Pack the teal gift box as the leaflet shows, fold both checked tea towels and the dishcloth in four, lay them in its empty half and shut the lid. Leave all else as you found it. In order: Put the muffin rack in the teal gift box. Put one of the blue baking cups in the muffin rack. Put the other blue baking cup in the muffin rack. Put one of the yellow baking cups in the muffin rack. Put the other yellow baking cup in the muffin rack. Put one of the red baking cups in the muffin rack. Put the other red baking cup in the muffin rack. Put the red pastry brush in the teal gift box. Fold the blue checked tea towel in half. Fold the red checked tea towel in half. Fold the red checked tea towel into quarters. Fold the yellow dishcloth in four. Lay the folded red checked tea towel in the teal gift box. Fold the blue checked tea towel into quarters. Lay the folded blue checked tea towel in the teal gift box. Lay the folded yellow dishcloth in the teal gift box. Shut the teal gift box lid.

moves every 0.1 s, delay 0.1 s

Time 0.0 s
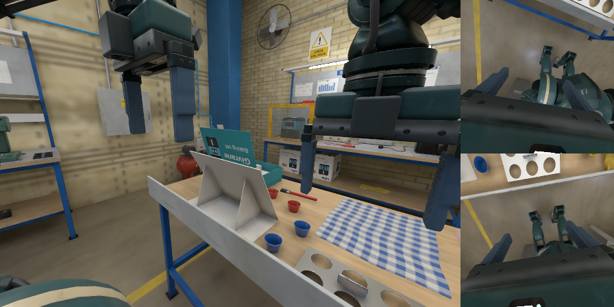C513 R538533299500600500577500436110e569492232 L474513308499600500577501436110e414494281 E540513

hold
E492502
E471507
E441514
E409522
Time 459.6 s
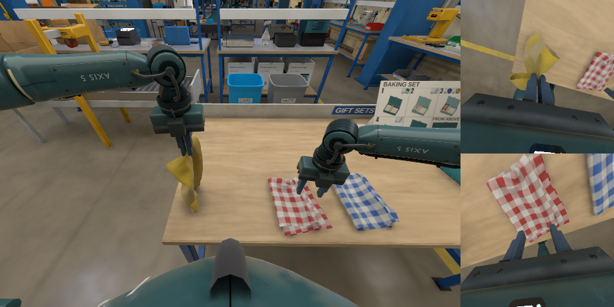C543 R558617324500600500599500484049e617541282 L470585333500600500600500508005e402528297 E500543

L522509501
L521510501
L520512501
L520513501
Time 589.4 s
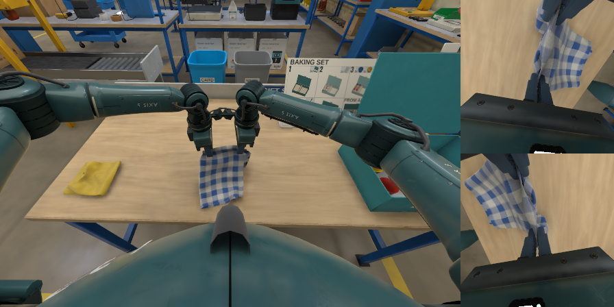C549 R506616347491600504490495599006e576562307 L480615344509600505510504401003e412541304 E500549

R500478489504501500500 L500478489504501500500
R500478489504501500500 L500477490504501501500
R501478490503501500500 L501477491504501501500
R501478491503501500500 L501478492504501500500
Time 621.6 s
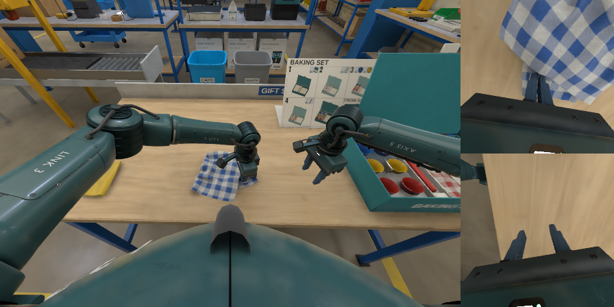C549 R563622327500600500468500595047e619559277 L510641336500600500477500597004e445559308 E500549

hold
hold
hold
hold
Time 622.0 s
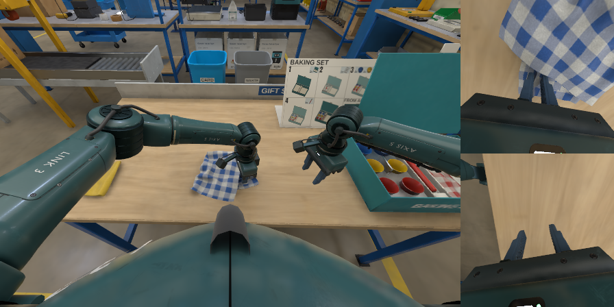C549 R563622327500600500468500595047e619559277 L510641336500600500477500597015e445559308 E500549

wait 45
L499500500
L498498500
L498496500
L499495500
L499495500
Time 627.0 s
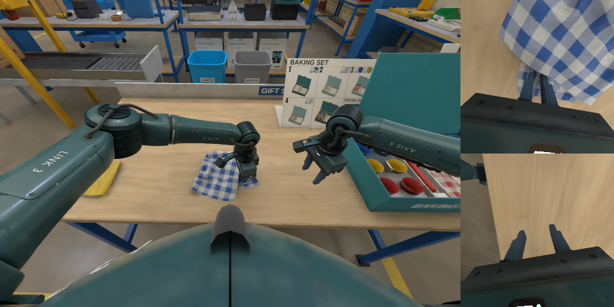C549 R563622327500600500468500595047e619559277 L509640336500600500477500597015e444558309 E500549

L499496500
hold
hold
L500500500500500500492
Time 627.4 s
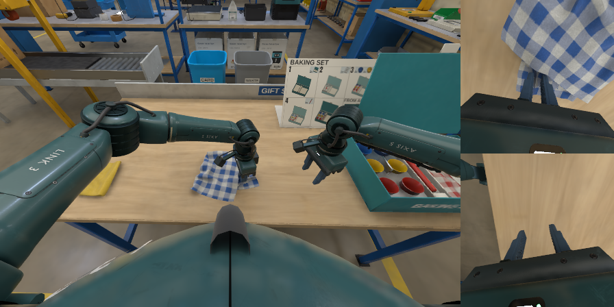C549 R563622327500600500468500595047e619559277 L509639336500600500477500597015e443557309 E500549

L500500500500500500492
L500500500500500500493
hold
L500500500500500500495
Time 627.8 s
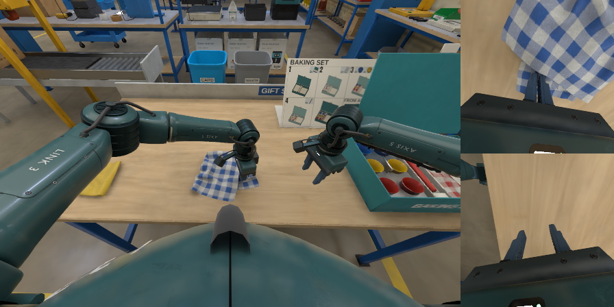C549 R563622327500600500468500595047e619559277 L509639336500600500477500597004e443557309 E500549

hold
hold
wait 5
L500491500500497500500
L499482499500493500500
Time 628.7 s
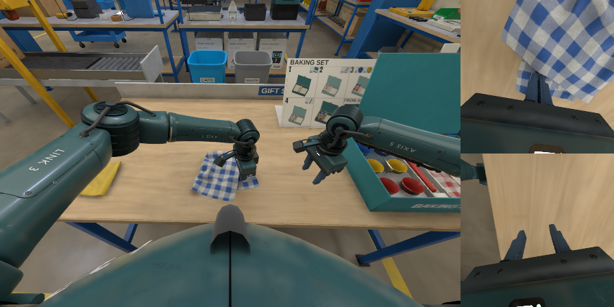C549 R563622327500600500468500595047e619559277 L509639336500600500477500597002e443557309 E500549

L498476499499489501500
L497476499499486501500
L496479500500484500500
L496483500500483500500
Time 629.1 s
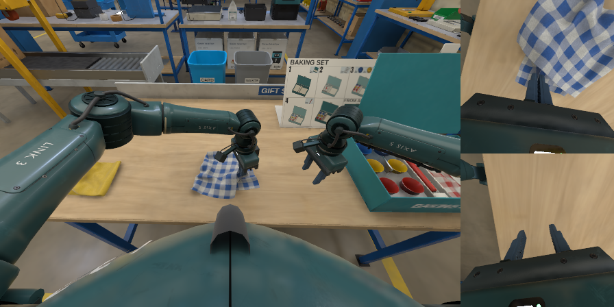C549 R563622327500600500468500595047e619559277 L508630335500600500462500593002e441552310 E500549

L496486499499483500500
L495488499499483500500
L495490500500483500500
L495490500500483501500
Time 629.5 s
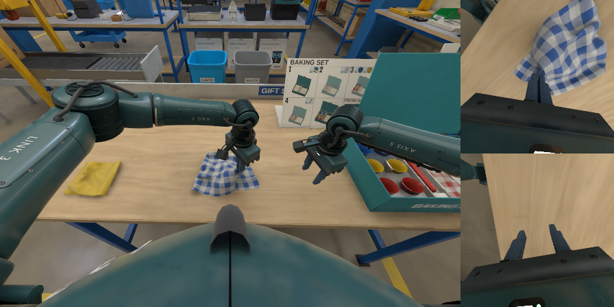C549 R563622327500600500468500595047e619559277 L506623335500600500437500578002e437548310 E500549

L494491499500483501500
L494492499500483500500
L494493499499483500500
L494493500499483500500
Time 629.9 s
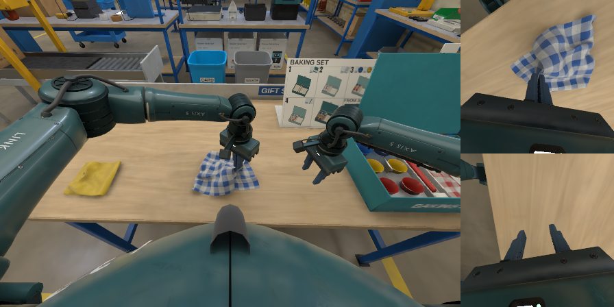C549 R563622327500600500468500595047e619559277 L503619335500600500421500562002e435546310 E500549

L495494500500483500500
L495495499500483501500
L494495499500483501500
L494494500500483500500
